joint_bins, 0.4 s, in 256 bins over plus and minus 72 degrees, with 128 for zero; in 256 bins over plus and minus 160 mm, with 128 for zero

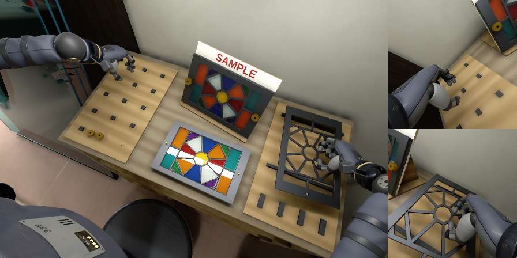R joints 48 48 -28 60 85 -68 -19, 644 -402 58, -5 36 -93, 96 26 5, 13, tips 17 27 107, 17 65 108, 7 44 67, -10 42 60, -22 41 54. L joints 92 68 -97 112 61 -60 52, 550 304 112, 0 0 -100, -100 3 0, 35, tips 15 -22 124, 23 -72 125, 6 -72 126, -10 -40 66, -21 -39 59. Torso joints 672. Base. Camera 270 -194 708, 34 25 -91, 54 -84 -3

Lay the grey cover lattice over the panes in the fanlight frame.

115 141 131 154 144 117 111 0 128 128 128 128 128 128 128 128 128 128 128 128 128 128 128 128 128 128 128 128 128 128 94 128 128 128 128 128 128 128 128 128 128 128 128 128 128 128 128 128 128 128
